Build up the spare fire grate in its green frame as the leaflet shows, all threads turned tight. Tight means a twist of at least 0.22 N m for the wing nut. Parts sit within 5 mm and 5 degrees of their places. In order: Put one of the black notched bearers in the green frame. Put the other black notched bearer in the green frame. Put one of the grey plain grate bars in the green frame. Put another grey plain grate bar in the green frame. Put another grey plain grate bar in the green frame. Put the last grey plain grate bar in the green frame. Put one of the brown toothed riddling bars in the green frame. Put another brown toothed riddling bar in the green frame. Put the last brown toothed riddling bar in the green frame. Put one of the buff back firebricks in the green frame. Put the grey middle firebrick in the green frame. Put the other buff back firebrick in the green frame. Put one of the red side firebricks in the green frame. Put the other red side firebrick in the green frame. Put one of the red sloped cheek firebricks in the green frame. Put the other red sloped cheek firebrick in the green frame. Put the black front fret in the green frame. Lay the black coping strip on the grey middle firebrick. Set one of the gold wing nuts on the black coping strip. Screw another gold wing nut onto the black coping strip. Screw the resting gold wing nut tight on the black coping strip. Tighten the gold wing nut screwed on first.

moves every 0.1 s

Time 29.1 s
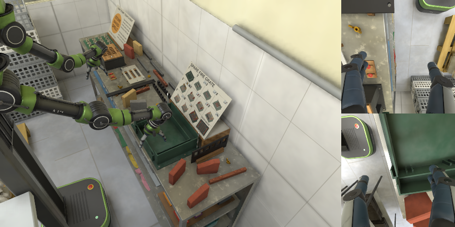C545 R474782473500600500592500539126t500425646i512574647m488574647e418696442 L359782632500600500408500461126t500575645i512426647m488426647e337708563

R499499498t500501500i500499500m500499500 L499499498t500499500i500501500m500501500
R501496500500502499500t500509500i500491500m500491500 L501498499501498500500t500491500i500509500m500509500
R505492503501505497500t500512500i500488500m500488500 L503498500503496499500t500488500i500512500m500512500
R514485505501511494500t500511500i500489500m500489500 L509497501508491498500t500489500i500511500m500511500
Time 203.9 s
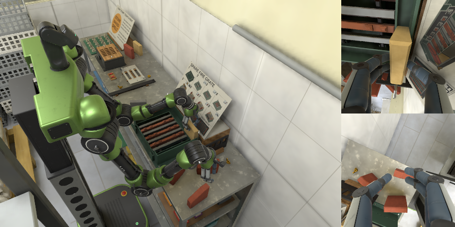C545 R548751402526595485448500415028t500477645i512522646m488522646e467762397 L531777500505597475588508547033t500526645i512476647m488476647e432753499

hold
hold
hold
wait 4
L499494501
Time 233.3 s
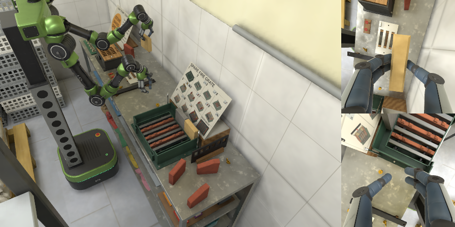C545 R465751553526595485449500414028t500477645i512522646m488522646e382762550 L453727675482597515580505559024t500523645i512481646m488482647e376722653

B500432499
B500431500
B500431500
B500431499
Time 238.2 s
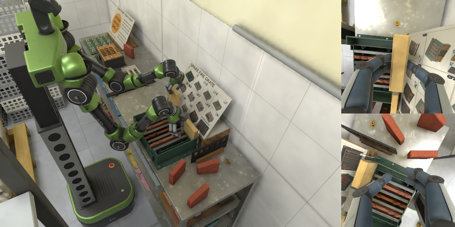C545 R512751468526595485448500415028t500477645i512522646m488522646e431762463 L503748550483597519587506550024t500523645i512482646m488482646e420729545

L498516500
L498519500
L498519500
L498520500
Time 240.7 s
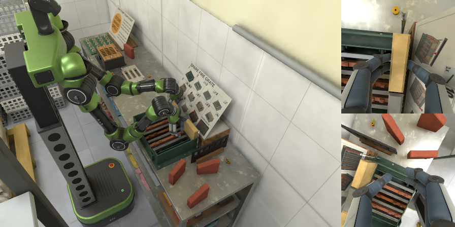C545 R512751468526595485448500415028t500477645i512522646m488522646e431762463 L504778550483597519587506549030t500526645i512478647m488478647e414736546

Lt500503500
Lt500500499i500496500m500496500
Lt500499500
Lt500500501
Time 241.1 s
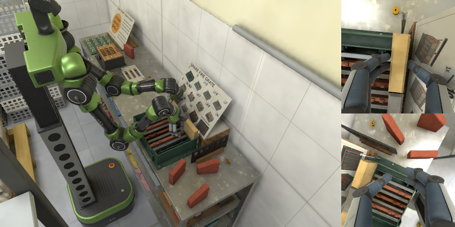C545 R512751468526595485448500415028t500477645i512522646m488522646e431762463 L503778550483597519587506549035t500527645i512475647m488475647e414737547

hold
Lm500499500
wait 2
L498497501
L498490501
L497479502t500503500i500496500m500496500
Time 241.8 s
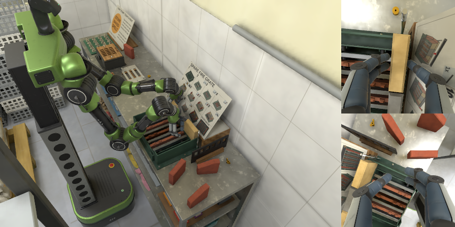C545 R512751468526595485448500415028t500477645i512522646m488522646e431762463 L503777550482597519587506550036t500527646i512474647m488474647e414737547

L495462509498500498500t500504500
L490451521495499497500
L482454541489497494500
L475466560484495492500
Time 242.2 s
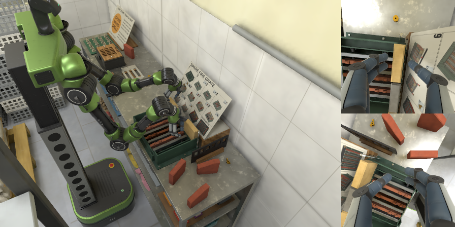C545 R512751468526595485448500415028t500477645i512522646m488522646e431762463 L501763555486598514586505550044t500531646i512470647m488470647e413738550

L469483573481494490500
L468494574481494489500
L473510561485495491500
L481521543489496493500
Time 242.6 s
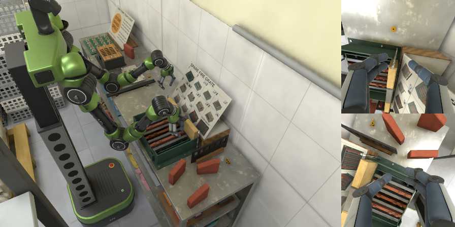C545 R512751468526595485448500415028t500477645i512522646m488522646e431762463 L491760579498600492583506555044t500531646i512470647m488470647e403747566

L489526522
L495522509
L498513502
hold
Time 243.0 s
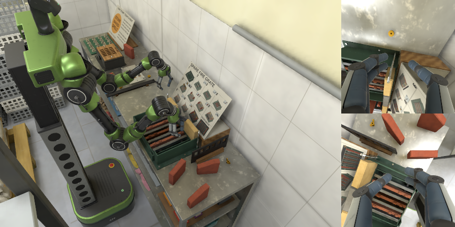C545 R512751468526595485448500415028t500477645i512522646m488522646e431762463 L489767584502599487583506556044t500531646i512470647m488470647e398751569

hold
hold
L498500500
hold
hold
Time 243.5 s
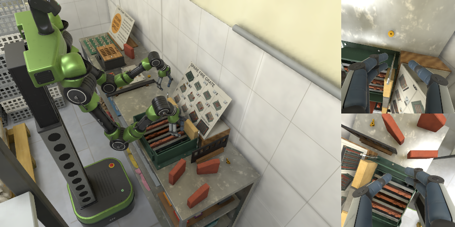C545 R512751468526595485448500415028t500477645i512522646m488522646e431762463 L489768584502599487583506556044t500531646i512470647m488470647e398751569

B500502500
B500507500
B500514500
B500522500
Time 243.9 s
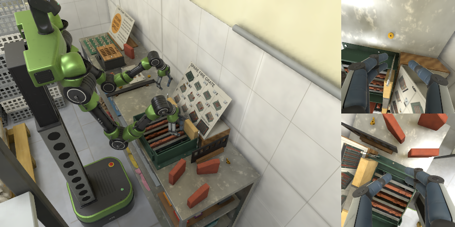C545 R510752470525596485448500415028t500477645i512522646m488522646e429762465 L488768587501599487583506556044t500531646i512470647m488470647e396751571

B500529500
B500537500
B500544500
B500550500
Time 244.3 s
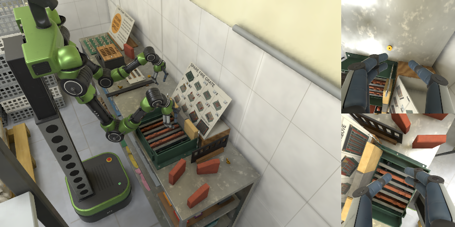C545 R504751483526595485448500415028t500477645i512522646m488522646e422762478 L481768599501599487583506556044t500531646i512470647m488470647e389751584

B500555501
B500560501
B500565500
B500569500
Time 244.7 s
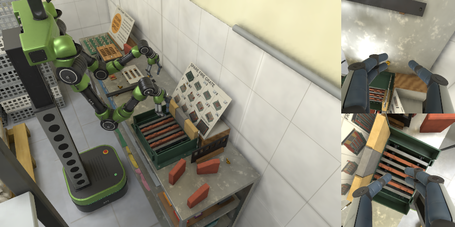C545 R490751507526595485448500415028t500477645i512522646m488522646e411762499 L467768624501599487583506556044t500531646i512470647m488470647e377751605

B501572501
B501574501
B500575500
B500576500
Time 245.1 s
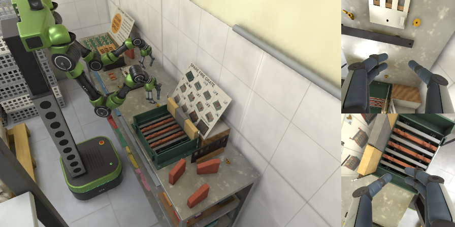C545 R475751535526595485448500414028t500477645i512522646m488522646e396762526 L452768651501599487582506556044t500531646i512470647m488470647e362751632

B500576501
B500575501
B500573500
B500571500
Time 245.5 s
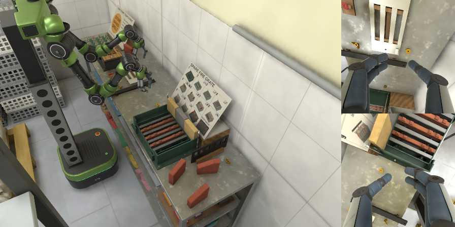C545 R460751561526595485448500414028t500477645i512522646m488522646e381762553 L437768678502599487582506556044t500531646i512470647m488470647e347751659

B500567501
B500563501
B501558500
B500553500
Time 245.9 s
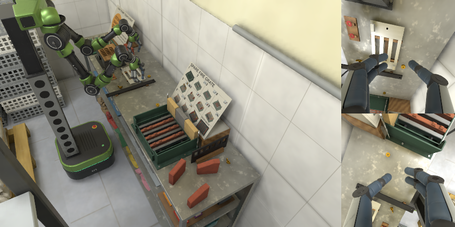C545 R447751584526595485448500414028t500477645i512522646m488522646e368762576 L424768701502599487582506556044t500531646i512470647m488470647e334751682

B500547500
B500540500
B500533500
B500526501
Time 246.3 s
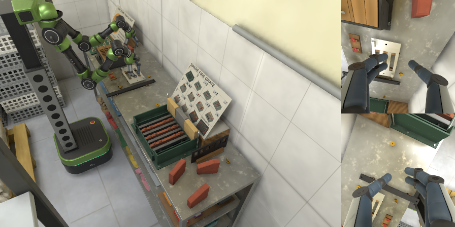C545 R439751598526595484449500414028t500477645i512522646m488522646e359762591 L416768715502599487582506557044t500531646i512470647m488470647e326751697

B500519501
B500511500
hold
L500499498
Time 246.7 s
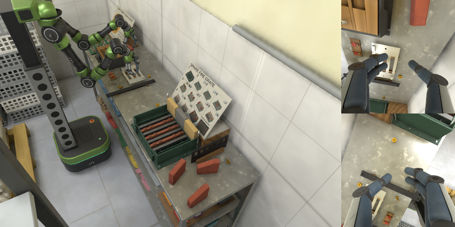C545 R437751602526595485449500414028t500477645i512522646m488522646e357762596 L414768718502599487582506557044t500531646i512470647m488470647e323751702

hold
hold
hold
hold
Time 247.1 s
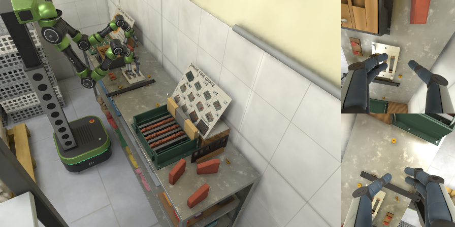C545 R438751601526595485449500414028t500477645i512522646m488522646e357762596 L414768717502599487582506557044t500531646i512470647m488470647e323751701

L495499509498499498500
L491498519495498496500
L484498537490496493500
L479499554486495490500
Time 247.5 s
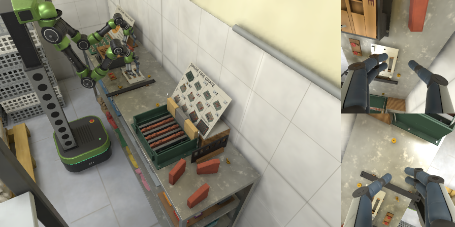C545 R438751601526595485449500414028t500477645i512522646m488522646e357762596 L411768725507598480581506559044t500531646i512470647m488470647e320752704

L474503566484494488500
L473508570483494487500
L475516560486494488500
L481523546489495491500
